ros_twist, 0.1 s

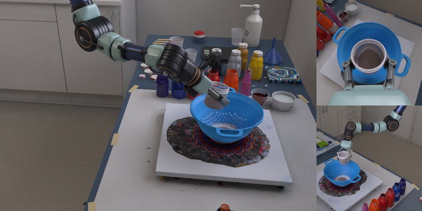R 515 232 210, 25 68 -68, 94 -34 0, 62. Base. Camera 1102 -606 795, -61 59 -52, 69 72 1

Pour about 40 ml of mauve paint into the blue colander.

twist: {linear: {x: 0.006, y: 0.020, z: 0.030}, angular: {x: 0.56, y: -0.21, z: 0.01}}
gripper: {position: 0.052}
cmd_vel: {linear: {x: 0.000, y: 0.000}, angular: {z: 0.00}}
